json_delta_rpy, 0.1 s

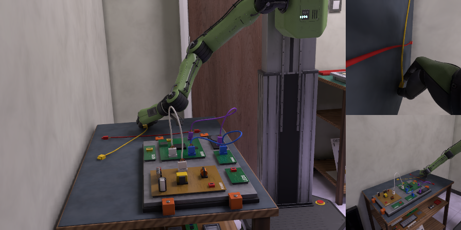R 114 -696 794, -77 -24 -59, 29 -96 0, 6, tips 15 30 124, 16 58 126, 6 44 72, -10 41 63. Base. Camera 1671 -613 1271, -96 3 -27, 4 100 -5

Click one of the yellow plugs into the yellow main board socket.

{"arm": {"grip": 0.00, "middle": {"middle_x": 0.0, "middle_y": 0.0, "middle_z": -0.9}}}
